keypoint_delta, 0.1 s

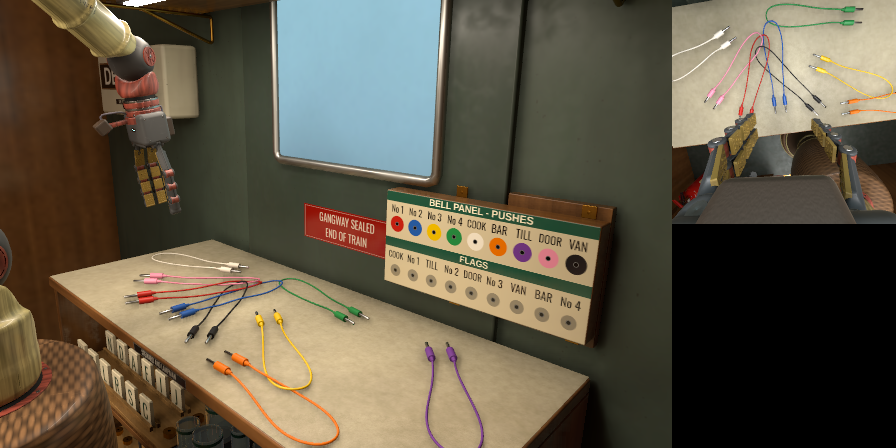R -346 224 1031, 11 99 11, 64 1 -77, 87. Base. Camera 486, 0 25 97, 100 -1 0

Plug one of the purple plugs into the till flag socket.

R560525470524499477490497543
